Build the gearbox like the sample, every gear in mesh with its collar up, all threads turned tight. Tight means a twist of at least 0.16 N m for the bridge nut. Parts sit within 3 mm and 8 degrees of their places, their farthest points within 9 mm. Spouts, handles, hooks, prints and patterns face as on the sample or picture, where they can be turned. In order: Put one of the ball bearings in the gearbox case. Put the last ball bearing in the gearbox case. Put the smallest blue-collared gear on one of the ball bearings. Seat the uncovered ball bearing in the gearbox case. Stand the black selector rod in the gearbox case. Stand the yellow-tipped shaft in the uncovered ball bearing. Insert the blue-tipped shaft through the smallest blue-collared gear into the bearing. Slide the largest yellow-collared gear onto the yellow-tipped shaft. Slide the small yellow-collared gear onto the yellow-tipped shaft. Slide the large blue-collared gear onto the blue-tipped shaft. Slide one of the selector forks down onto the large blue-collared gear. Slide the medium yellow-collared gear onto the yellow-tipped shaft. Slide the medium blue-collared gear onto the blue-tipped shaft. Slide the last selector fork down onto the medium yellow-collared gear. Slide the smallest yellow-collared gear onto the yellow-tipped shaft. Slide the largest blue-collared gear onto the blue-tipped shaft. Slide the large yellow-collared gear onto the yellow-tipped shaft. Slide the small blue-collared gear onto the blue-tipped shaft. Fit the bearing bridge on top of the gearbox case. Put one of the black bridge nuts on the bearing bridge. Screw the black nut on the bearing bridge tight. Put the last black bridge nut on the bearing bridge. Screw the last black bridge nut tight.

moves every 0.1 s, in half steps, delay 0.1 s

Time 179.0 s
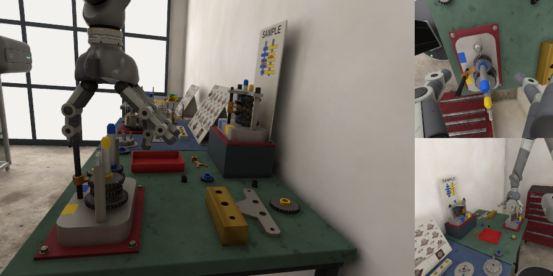C514 R455533369504600500600496498120t500425676i530625657m500568678r470625657e412376382

R501428504500498500500t500507500m500488500
R507444511500492500500t500508500m500488500
R511460522500488502500t500508500m500488500
R518480535500482502500t500509500m500488500
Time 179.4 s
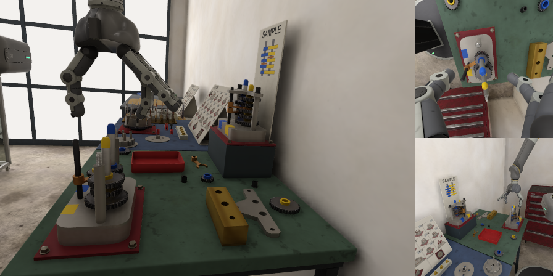C514 R455518371504600500600496502099t500432676i530625657m500555678r470625657e397369385

R522498545500476500500t500509500m500488500
R527514556502470500500t500509500m500488500
R532524565502466500500t500510500m500488500
R535528571500462500500t500510500m500488500
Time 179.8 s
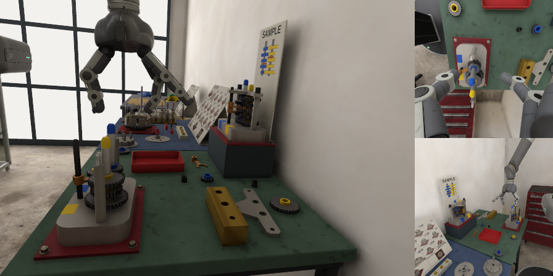C514 R461518382504600501597496523076t500442676i530625657m500541678r470625657e398370387

R535528573500462500500t500509500m500495500
R535528571500462500500t500511500m500495500
R535528571500460498500t500512500
R535528573502460498500t500512500
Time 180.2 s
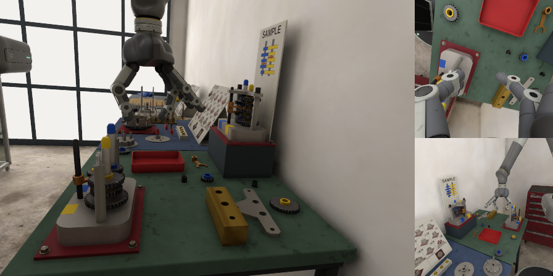C514 R469525398503600501586497550056t500453676i530625657m500532678r470625657e409374392

R533528573502462500500t500512499
R533530571500462500500t500502499m500495499r500499501
R535530571500462498500t500506498i500497503m500489497r500496504
R535528573502462498500t500501500i500500499m500498500r500499500
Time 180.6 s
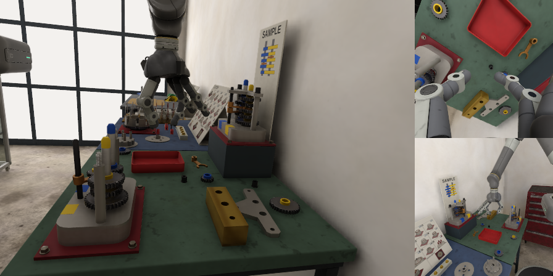C514 R476532415502600502567497574043t500463676i530625657m500529678r470625657e419381397

R535528571502462498500t500507499i500498501m500494498r500499501
R535528573502460498500t500503501i500502498m500506502r500503497
R535528573500460500500
R535528571500462500500
